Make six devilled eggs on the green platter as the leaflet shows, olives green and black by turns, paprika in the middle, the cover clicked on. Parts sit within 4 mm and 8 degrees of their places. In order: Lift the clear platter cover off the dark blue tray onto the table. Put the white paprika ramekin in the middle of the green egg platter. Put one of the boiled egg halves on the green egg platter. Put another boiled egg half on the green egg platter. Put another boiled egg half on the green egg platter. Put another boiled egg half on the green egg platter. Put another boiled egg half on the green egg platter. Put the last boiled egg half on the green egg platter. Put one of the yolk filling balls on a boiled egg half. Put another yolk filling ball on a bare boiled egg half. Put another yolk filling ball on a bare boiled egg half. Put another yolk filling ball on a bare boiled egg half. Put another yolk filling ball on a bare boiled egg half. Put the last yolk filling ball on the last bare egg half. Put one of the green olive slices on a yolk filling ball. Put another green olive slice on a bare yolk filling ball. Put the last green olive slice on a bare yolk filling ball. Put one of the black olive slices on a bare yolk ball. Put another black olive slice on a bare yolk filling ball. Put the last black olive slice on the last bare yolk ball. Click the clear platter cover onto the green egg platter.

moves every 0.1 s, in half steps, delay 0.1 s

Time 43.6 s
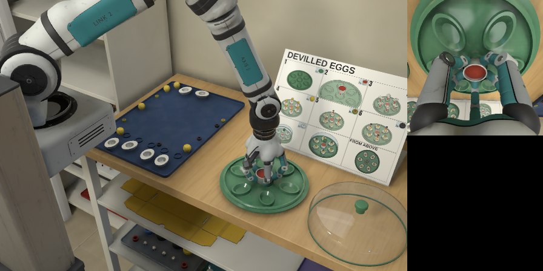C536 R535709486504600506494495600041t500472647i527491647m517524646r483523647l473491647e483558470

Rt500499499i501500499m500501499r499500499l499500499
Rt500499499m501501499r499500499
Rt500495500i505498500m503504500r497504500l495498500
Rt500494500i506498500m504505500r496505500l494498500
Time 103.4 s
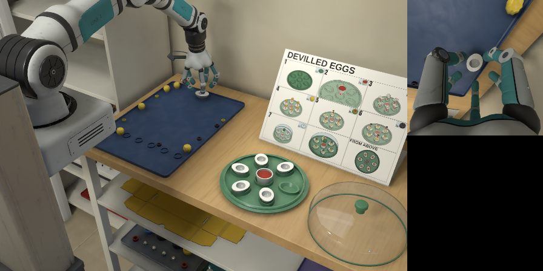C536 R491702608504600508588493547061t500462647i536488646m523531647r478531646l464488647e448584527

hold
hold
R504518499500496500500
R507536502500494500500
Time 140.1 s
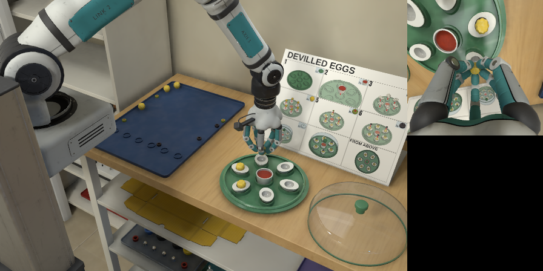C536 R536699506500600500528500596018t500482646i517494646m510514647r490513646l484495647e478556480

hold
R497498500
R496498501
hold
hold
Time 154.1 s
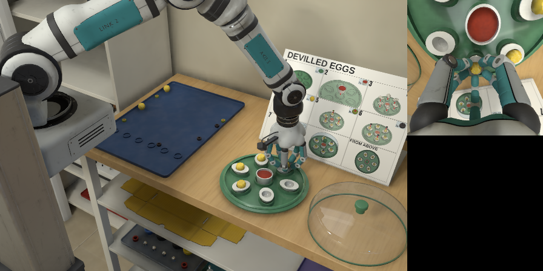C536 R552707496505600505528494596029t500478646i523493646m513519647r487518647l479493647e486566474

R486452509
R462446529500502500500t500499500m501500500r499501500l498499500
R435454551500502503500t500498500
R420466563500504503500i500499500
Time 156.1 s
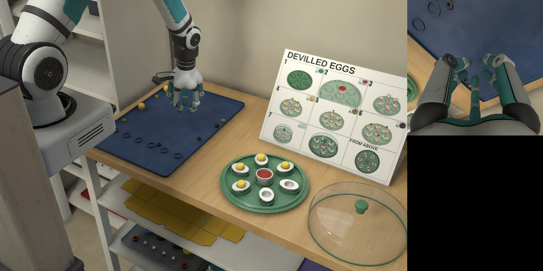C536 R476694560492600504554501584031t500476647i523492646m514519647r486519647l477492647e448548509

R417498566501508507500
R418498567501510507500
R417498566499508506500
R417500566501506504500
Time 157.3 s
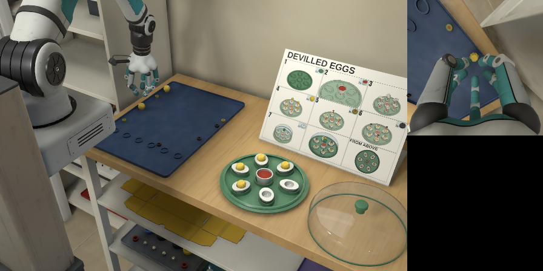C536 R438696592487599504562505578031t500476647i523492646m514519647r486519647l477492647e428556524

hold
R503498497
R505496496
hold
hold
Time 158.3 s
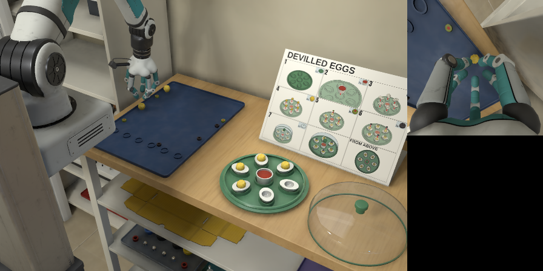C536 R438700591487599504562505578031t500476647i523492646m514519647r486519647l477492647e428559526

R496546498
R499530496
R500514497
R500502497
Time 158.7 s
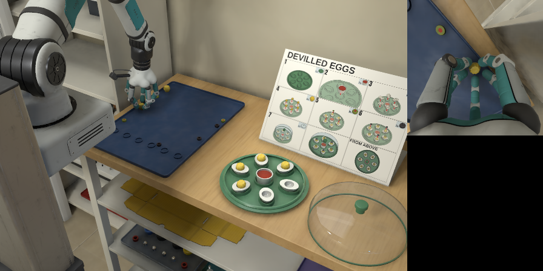C536 R436710592487599504562505578031t500476647i523492646m514519647r486519647l477492647e429566529

hold
Rt500503500i499501500m499498500r501498500l503501500
Rt500506500i496502500m497496500r503496500l506502500
Rm497496500r503496500
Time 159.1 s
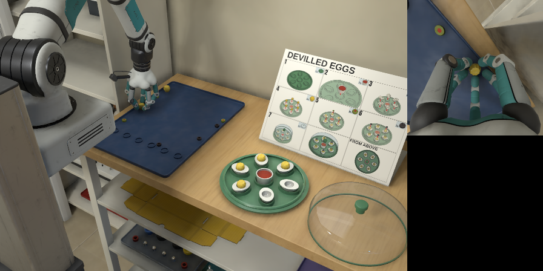C536 R436711592487599504562505578029t500478647i522493647m514519647r486519647l478493647e429567529

Rt500506500i495501500m497495500r503495500l506502500
Rt500506500i495501500m496495500r503495500l506502500
Rt500501499i495501500m499499499r501499499l502501499
Ri495502500
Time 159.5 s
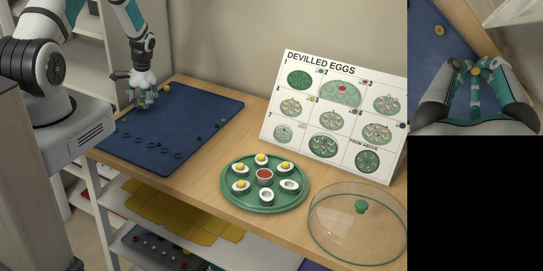C536 R437710592487599504562505578020t500483648i517494647m511515648r489515648l483494648e429567529

Rt500505498i498501499m497496498r503496498l506502498
Rt500508498i496501497m495493497r505493497l509503497
Rt500507498
Ri495501497l508502496
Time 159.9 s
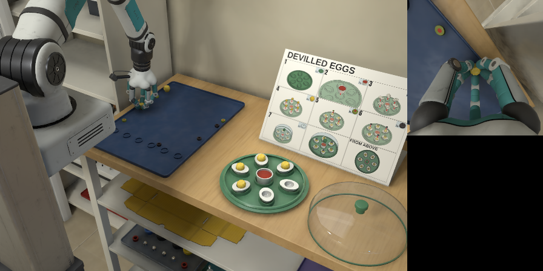C536 R436710592487599504562505578019t500484648i516495647m511515648r490515647l484495648e429567529

hold
Rm495494497r503494497
R500496497
R500482497
R505464493
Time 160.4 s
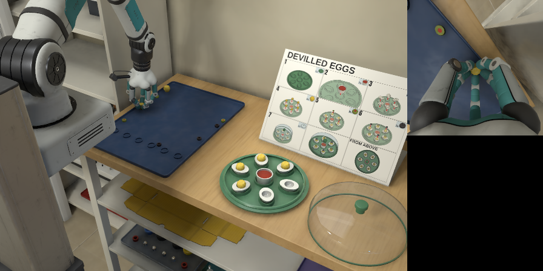C536 R436710592487599504562505578019t500484648i516495646m511515648r490515647l484495648e429567529

R523450471
R544448443
R560458425
R566472417
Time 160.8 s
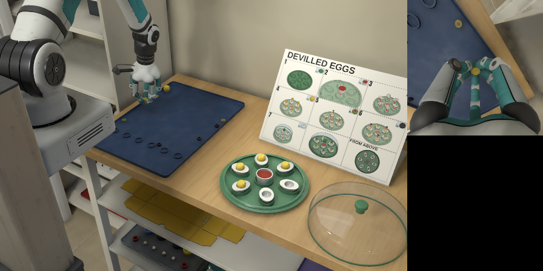C536 R443700584487599505562504578019t500484648i516495646m511515648r490515647l484495648e431557524

R567484414499500498500
R567490414
R568494413497500497500
R570496412
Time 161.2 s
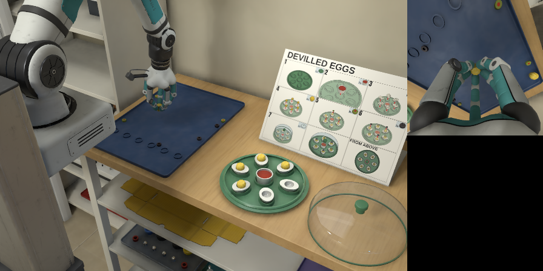C536 R457697565488599504562504578019t500484648i516495646m511515648r490515647l484495648e439549515

R568496413
R569498414
R568498413499500498500
R568498413497500497500
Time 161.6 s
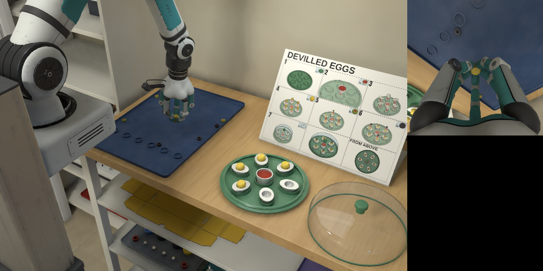C536 R472697546488599504562504578019t500484648i516495646m511515648r490515647l484495648e449545506

R568498413
R569500414i496502498m494494496
R568500413499500496500
R568498413
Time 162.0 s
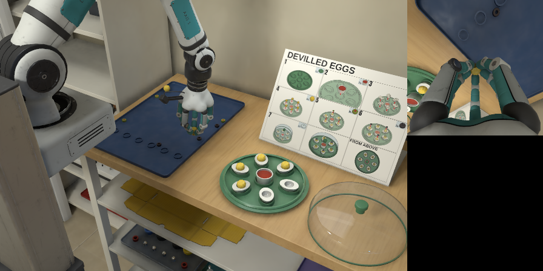C536 R487697528489599503562504578019t500484648i516495647m511515648r490515647l484495648e458544496

R568498413
R568498413
R568498413497502497500
R567500414
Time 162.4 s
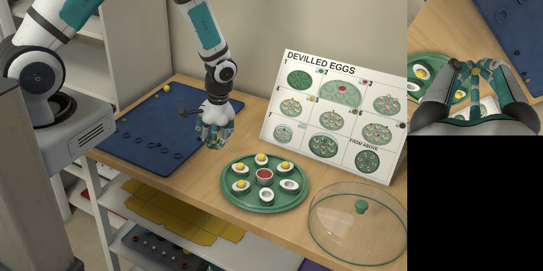C536 R502697508491600503562503578019t500484648i516495647m511515648r489515647l484495648e466544485

R567500414
R568498416
R567498414497500497500
R567498414
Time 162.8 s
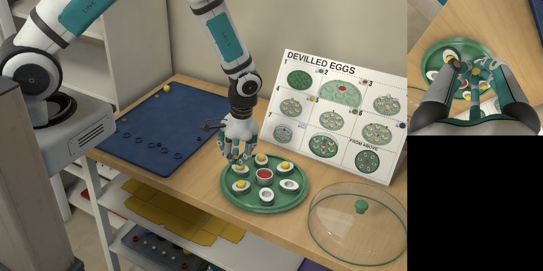C536 R517697490492600503563503578019t500484648i516495647m511515648r489515647l484495648e473546473

R567500414
R565502418
R552506434i495501498r504494497l507503496
R534510454
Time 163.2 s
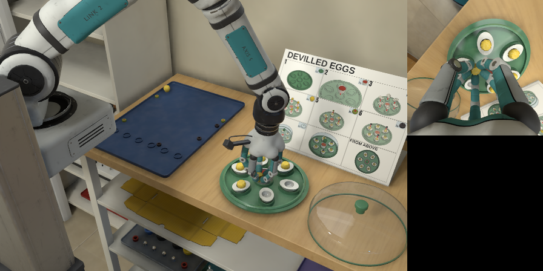C536 R532697471492600502563503578019t500484648i516495647m511515648r489515647l484495648e479550462

R517508476500500497500
hold
hold
hold
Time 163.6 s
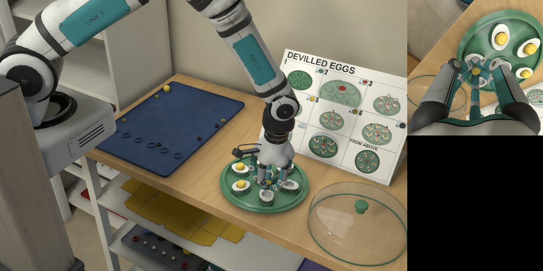C536 R535699467493600503563502578019t500484648i516495647m511515648r489515648l484495648e482553459

hold
hold
R496498501
R494498502
hold
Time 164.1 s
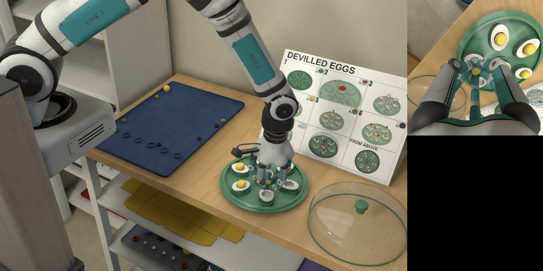C536 R535699467493600502563502578019t500484648i516495647m511515648r489515648l484495648e482553459

hold
hold
R497516497
R496532495
R496532498
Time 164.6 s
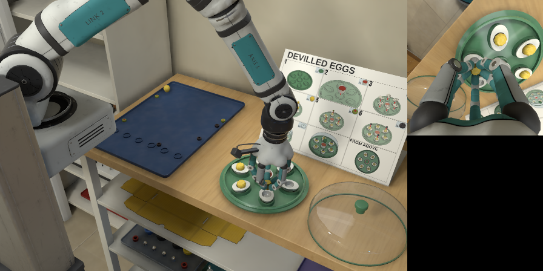C536 R535700467494600502563502578019t500484648i516495647m511515648r489515648l484495648e482553459

R497522500t500504498i496501498m496495497r503495497l505503497
R497510500t500501499i499500499m499498499r501498499l502501499
Rt500499500i501500500m500501500r500501500l499500500
Rm500501500
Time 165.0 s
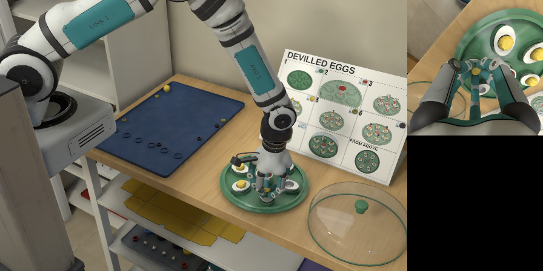C536 R535706467493600502563502578019t500484648i516495647m511515648r489515648l483495648e485557459

Rt500499500i501500500m500501500r499501500l499500500
Rt500499500i501500500m501501500
Rt500497500i503499500m502502500r498502500l497499500
Rt500494499i506498500m503504499r497504499l495498499
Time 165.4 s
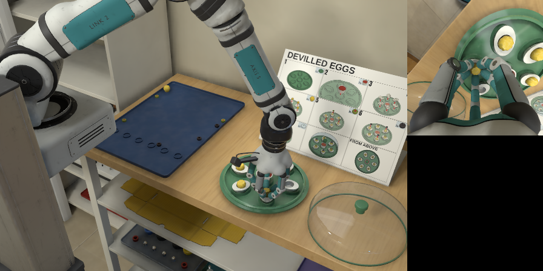C536 R535706467493600502563502578023t500482648i518495647m512517648r488517648l482495648e485557459

Rt500494499i506498500l495498499
Ri504498500m501502499r498502499
Ri501499500
hold
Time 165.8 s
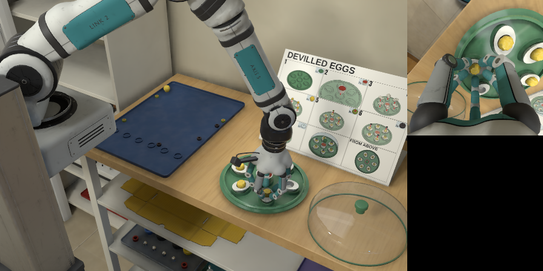C536 R535706467493600502563502578032t500476647i523493647m514520647r486520647l477493647e485557459

hold
hold
R497474503r501500500
R492452512
R477448542
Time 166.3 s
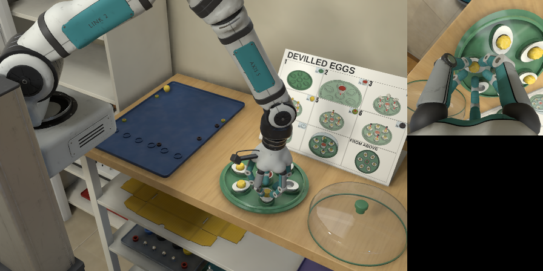C536 R535703468494600502563502578032t500476647i523492647m514520647r486520647l477493647e484556459

R460458571
R453470591
R449480596
R449488596500500503500
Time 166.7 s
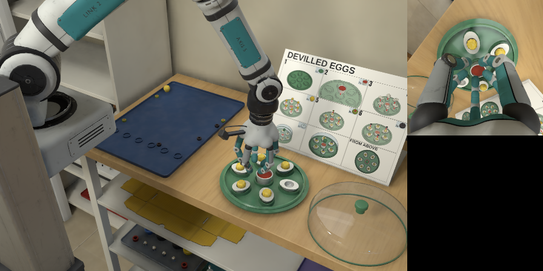C536 R527695484494600502563502578032t500476647i523492647m514520647r486520647l477493647e477548467

R451492595
R451496595
R449498596503498503500
R449498596
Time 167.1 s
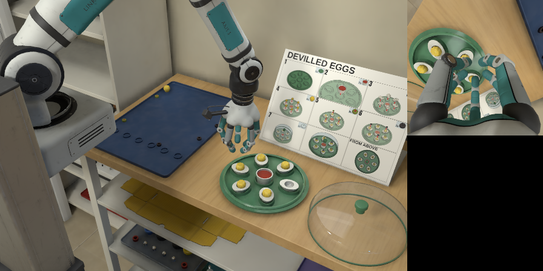C536 R516694505493600501563504578032t500476647i523492647m514520647r486520647l477493647e471546479

R449498596
R451498595
R451498595503500503500
R451498595
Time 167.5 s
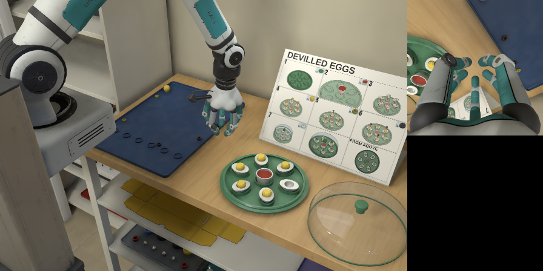C536 R507694524492600502562504578032t500476647i523492647m514520647r486520647l477493647e465547490

R451498595
R452498596
R452498596
R451498595503500503500
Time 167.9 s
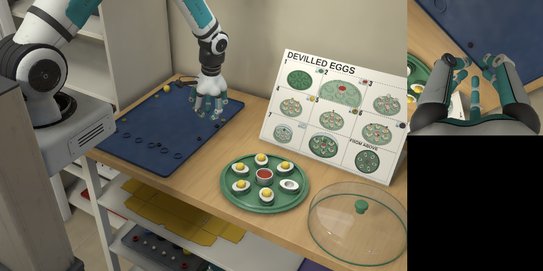C536 R495694549490600502562504578032t500476647i523492647m514520647r486520647l477493647e459549501

R451498595
R452498593
R452498593501500502500
R452498596
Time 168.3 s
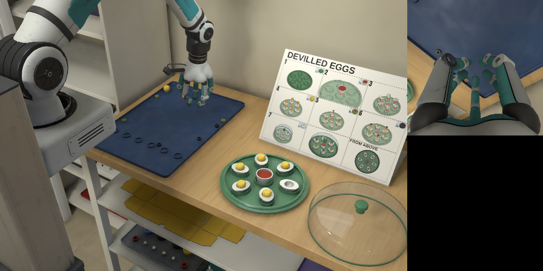C536 R485694570489599503562505578032t500476647i523492647m514520647r486520647l477493647e453555511

R451498595503500503500
R452498593
R452498593
R452498593
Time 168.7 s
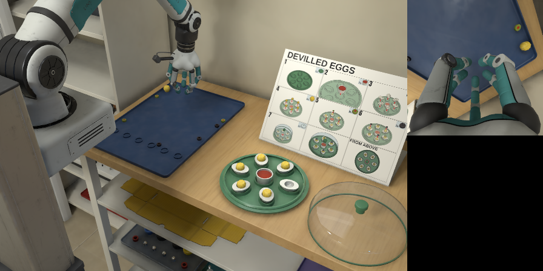C536 R474694592488599503562505578032t500476647i523492647m514520647r486520647l477493647e447563520

R452498593
R452500593503500503500
R454502589
R464506573
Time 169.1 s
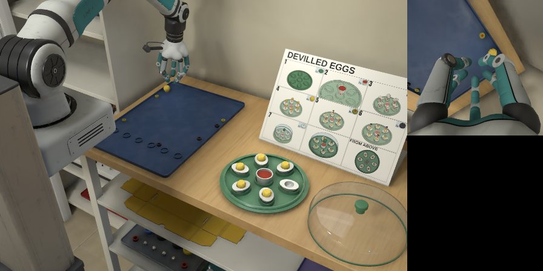C536 R464694613487599503562506578032t500476647i523492647m514520647r486520647l477493647e440576529

R474510550
R488506523
R498500504
hold
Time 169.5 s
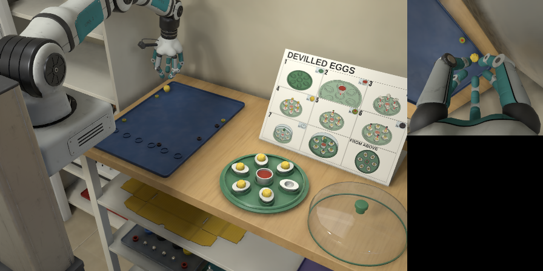C536 R459696623487599503562506578032t500476647i523492647m514520647r486520647l477493647e437590533

hold
hold
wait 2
R502496493
hold
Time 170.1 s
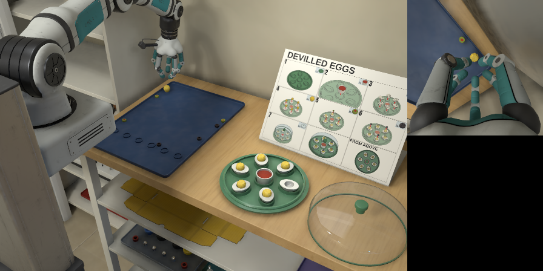C536 R459696623486599504562505578032t500476647i523492647m514520647r486520647l477493647e437589533

R502498496
hold
hold
R496516498
